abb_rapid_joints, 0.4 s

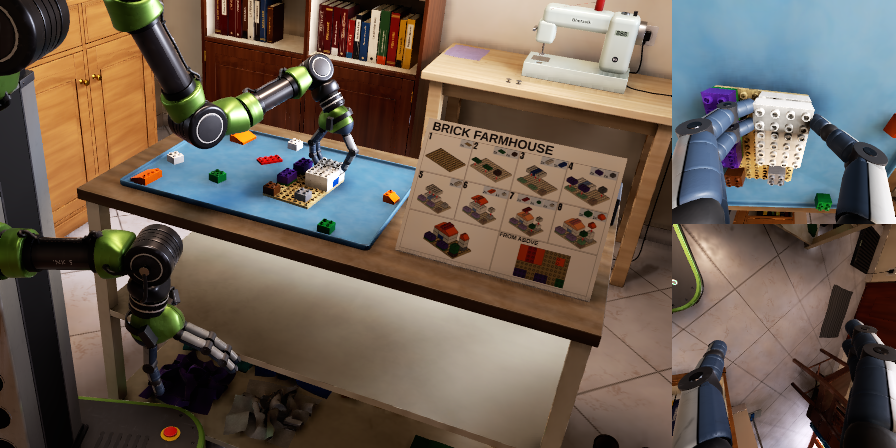R joints 1 -33 129 0 -105 0, 308 -226 1, 52 -2 -86, 86 -3 52, 126, tips 0 -75 146, 12 74 147, -12 74 147. L joints 46 19 87 36 -91 116, 487 551 58, -2 0 -100, 91 -41 -2, 57, tips 0 36 144, 12 -38 146, -12 -39 146. Torso joints 604. Base. Camera 540 -1130 817, -2 87 -49, 100 6 7
T_ROB_R: MoveAbsJ [1.4,-33.0,128.9,0.0,-104.9,0.4], vmax, fine, tool0;
T_ROB_R: g_MoveTo 126.1;
T_ROB_R: Set_thumb [0.0,-74.9,145.6];
T_ROB_R: Set_index [11.5,73.7,146.7];
T_ROB_R: Set_middle [-11.5,73.7,146.7];
T_ROB_L: MoveAbsJ [45.9,19.2,86.9,36.1,-90.9,115.5], vmax, fine, tool0;
T_ROB_L: g_MoveTo 57.0;
T_ROB_L: Set_thumb [0.0,35.6,144.3];
T_ROB_L: Set_index [11.5,-38.4,146.4];
T_ROB_L: Set_middle [-11.5,-38.6,146.4];
Set_torso [604.2];
Set_base [0.0,0.0,0.0];

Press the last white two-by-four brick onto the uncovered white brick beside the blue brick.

T_ROB_R: MoveAbsJ [1.4,-32.9,129.0,0.0,-104.9,0.4], vmax, fine, tool0;
T_ROB_R: Set_index [11.5,73.6,146.8];
T_ROB_R: Set_middle [-11.5,73.6,146.8];
T_ROB_L: MoveAbsJ [45.6,19.4,86.2,36.0,-90.4,115.6], vmax, fine, tool0;
T_ROB_L: g_MoveTo 42.2;
T_ROB_L: Set_thumb [0.0,5.9,134.6];
T_ROB_L: Set_index [11.5,-11.0,140.4];
T_ROB_L: Set_middle [-11.5,-11.5,140.5];
Set_base [-0.2,-0.1,0.0];
